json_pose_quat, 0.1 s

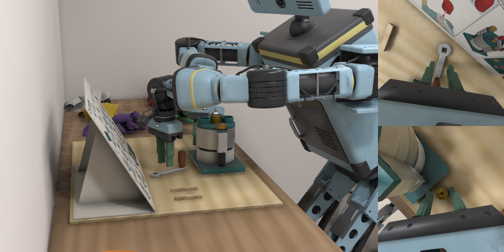R 407 -108 39, 21 26 -94, 78 -63 0, 41. L 588 64 51, 0 0 -100, 27 -96 0, 31. Base. Camera 1023 1486 536, -33 -91 -25, -94 34 -1
{"right": {"position": [0.407, -0.108, 0.039], "rotation": [0.073, -0.889, -0.425, -0.155], "gripper": 0.041}, "left": {"position": [0.588, 0.064, 0.051], "rotation": [0.000, 0.991, 0.136, -0.002], "gripper": 0.031}, "base": [0.000, 0.000, 0.000]}

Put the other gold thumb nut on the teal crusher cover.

{"right": {"position": [0.407, -0.108, 0.028], "rotation": [0.073, -0.888, -0.425, -0.156]}, "base": [0.000, 0.000, 0.001]}
